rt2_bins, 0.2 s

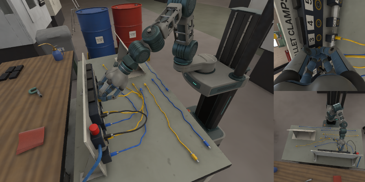R 741 160 221, 72 0 -69, -49 70 -51, 3, tips 0 -7 158, 14 0 160, 0 14 160, -9 0 158. Base. Camera 692 653 632, -18 -74 -65, -96 28 -6

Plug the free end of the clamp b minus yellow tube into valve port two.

0 127 128 128 128 128 128 255 128 124 131 133 128 133 128 133 133 123 128 133 128 128 128
